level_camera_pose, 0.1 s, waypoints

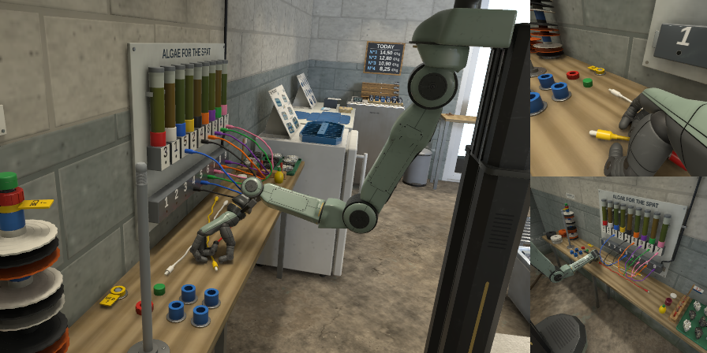R -120 650 1115, 6 87 -49, -99 0 -11, 16, tips 22 32 129, 23 81 130, 8 52 89, -13 49 79. Camera 1400, 2 31 95, 100 -5 0
R470663529506587451401500489016t500500500i500500500m500500500r500500500

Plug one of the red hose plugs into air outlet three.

R470658528506587451401500489017t500499500i500501500
